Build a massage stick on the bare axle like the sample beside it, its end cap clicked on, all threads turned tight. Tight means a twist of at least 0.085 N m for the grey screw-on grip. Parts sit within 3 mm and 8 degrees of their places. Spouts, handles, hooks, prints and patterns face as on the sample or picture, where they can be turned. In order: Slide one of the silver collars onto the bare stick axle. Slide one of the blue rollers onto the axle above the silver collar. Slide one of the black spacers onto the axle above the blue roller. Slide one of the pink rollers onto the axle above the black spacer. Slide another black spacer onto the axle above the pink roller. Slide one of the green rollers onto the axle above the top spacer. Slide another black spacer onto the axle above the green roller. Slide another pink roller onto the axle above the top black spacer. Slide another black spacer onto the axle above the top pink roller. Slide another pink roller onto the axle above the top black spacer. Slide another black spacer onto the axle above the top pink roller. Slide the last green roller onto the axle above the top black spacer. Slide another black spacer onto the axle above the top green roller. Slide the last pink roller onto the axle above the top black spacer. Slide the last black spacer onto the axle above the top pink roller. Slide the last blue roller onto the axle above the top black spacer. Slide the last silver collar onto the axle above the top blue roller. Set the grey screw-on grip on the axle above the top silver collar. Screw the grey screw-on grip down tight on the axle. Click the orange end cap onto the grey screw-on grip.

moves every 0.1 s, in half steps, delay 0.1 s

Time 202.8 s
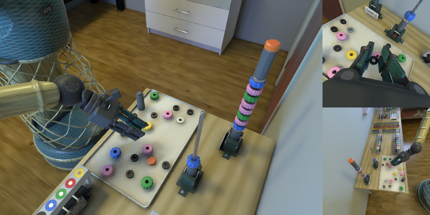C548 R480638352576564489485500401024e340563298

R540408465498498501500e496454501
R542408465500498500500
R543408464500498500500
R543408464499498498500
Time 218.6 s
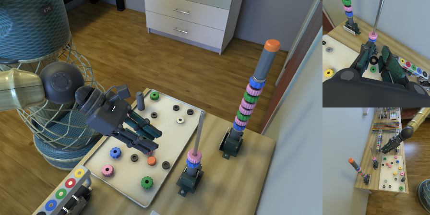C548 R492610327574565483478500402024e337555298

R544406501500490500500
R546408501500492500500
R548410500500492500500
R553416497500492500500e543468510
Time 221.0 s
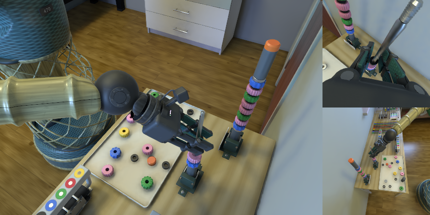C548 R521618325576564493491500400023e362557302

R499520502
hold
hold
R500500500
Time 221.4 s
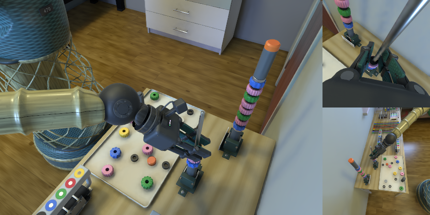C548 R520622325576564493491500400024e363558302

hold
hold
hold
hold
hold
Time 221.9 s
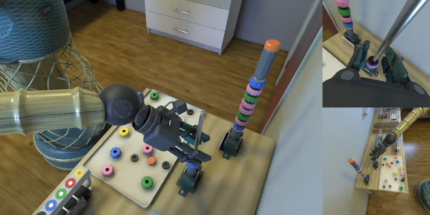C548 R520622325576564493491500400044e363558302

R476498503
R447500505498502501507e448508488
R425518500500508500500e431526485
R417544494500518500500
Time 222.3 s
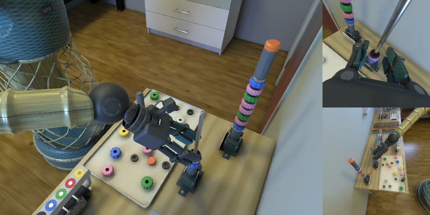C548 R510624325576564491488500401051e353560300

R421570488500526500500
R429578486500530500500
R433582485500530500500
R442578486500526500500
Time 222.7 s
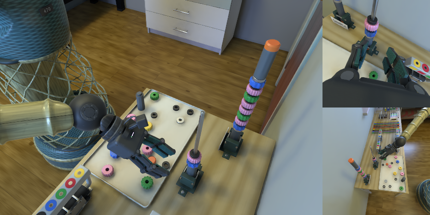C548 R494640322572564475468500405051e343570298

R455562489500520500500
R471540494500514500500
R485518498
hold
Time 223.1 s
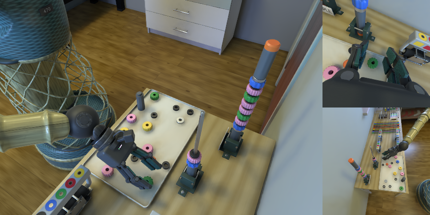C548 R487650320570564468457500409051e340575298

hold
hold
R504518501
R504536499
R502538499
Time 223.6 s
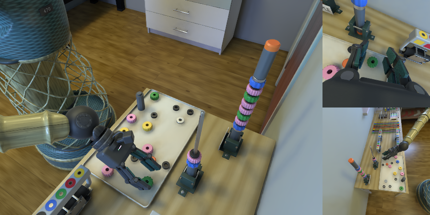C548 R487652320569564468458500409051e341577298

R500528500
R501514502
hold
R501500502
